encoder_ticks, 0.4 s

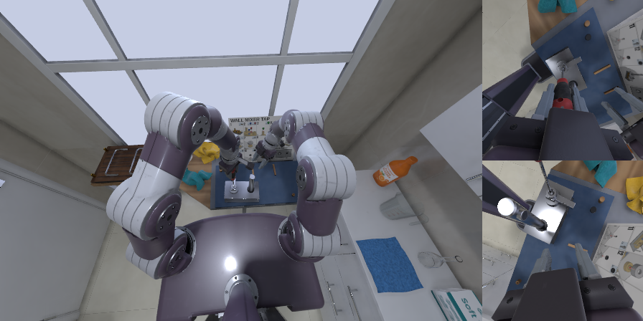R joints 3 34 51 60 26 52 -142, 453 -134 195, -19 36 -91, 87 50 1, 48. L joints -31 23 23 107 0 27 77, 365 5 272, 0 0 -100, 72 -70 0, 33. Torso joints 935. Base. Camera 12 -7 927, 54 -5 -84, -9 -100 0
2085,2433,2628,2727,2345,2635,428,48,1695,2309,2308,3266,2051,2358,2919,33,935,0,0,2048

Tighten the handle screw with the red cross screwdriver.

2085,2433,2627,2727,2344,2636,429,48,1694,2310,2315,3260,2048,2357,2372,23,935,0,0,2048
